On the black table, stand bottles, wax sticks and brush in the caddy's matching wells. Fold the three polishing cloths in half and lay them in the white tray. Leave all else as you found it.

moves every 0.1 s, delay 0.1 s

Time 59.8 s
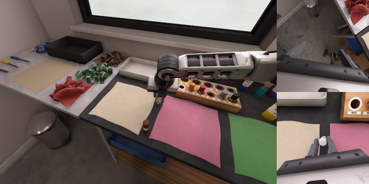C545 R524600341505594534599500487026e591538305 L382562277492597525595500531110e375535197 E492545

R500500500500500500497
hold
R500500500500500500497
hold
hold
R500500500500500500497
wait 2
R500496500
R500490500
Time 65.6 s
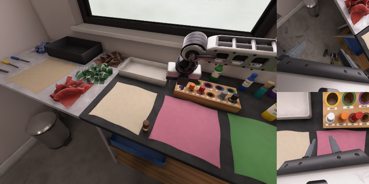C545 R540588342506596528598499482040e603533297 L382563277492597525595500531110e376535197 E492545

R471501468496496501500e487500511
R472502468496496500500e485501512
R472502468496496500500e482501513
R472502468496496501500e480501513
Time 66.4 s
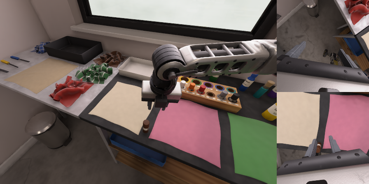C545 R515589313501598518600500494040e588533307 L382562277492597525595500531110e375535197 E492545

R476511473497496500500
R485520483
R494526494499499500500
R499522499
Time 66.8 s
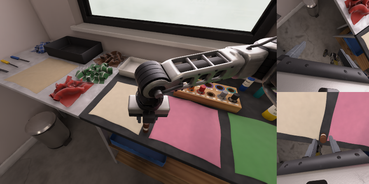C545 R507596304501599515600499498040e577536311 L382562277492597525595500531110e376535197 E492545

R500513500
R500506500
hold
hold
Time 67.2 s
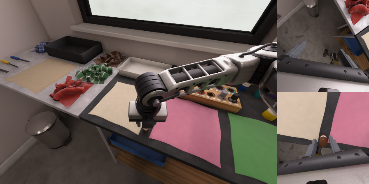C545 R507601304501599514600500499040e577540311 L382562277492597525595500531110e375535197 E492545

hold
R500500500500500500497
hold
hold
R500500500500500500497
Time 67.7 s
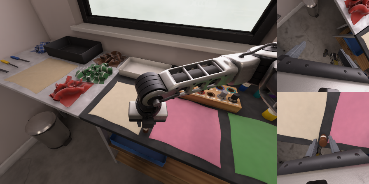C545 R507601304501599514600500499037e577540311 L382562277492597525595500531110e375535197 E492545

hold
R500500500500500500497
hold
R500500500500500500497
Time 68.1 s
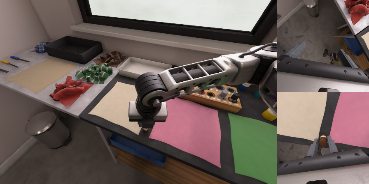C545 R507601304501599514600500499031e577540311 L382562277492597525595500531110e375535197 E492545

hold
R500500500500500500497
hold
R500500500500500500497
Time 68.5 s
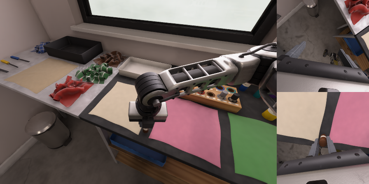C545 R507601304501599514600500499025e577540311 L382562277492597525595500531110e375535197 E492545

hold
R500500500500500500497
hold
R500500500500500500497
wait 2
R501495501
R503488501
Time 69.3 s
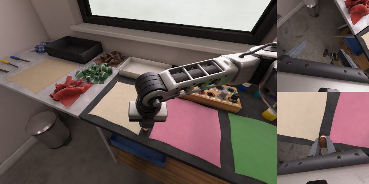C545 R507601304501599514600500499023e577540311 L382562277492597525595500531110e375535197 E492545

R506478502
R511472504
R522474509500502501500
R533480513499504501500
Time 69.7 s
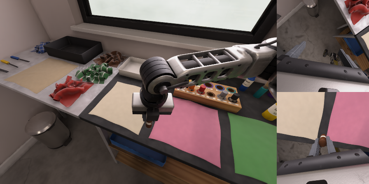C545 R511591306500599514600500498023e580535310 L382562277492597525595500531110e376535197 E492545

R541489515499505500500
R544496517500506499500e540495475
R545499517500506500500e541496470
R545499517500507500500
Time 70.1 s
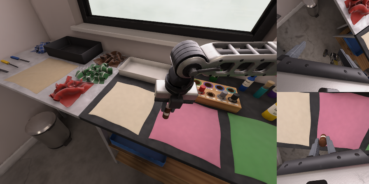C545 R528587312501599514600500490023e598532301 L382563277492597525595500531110e375536197 E492545

R545499517500507499500
R545498518500506499500
R545498517500506500500
R545499517500506500500
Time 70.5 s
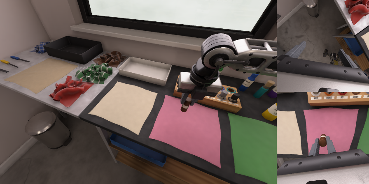C545 R548586320502599513598500481023e612532287 L382562277492597525595500531110e375535197 E492545

R545499517500506500500
R545499517500507499500
R544498519501508499500
R543499521501508500500
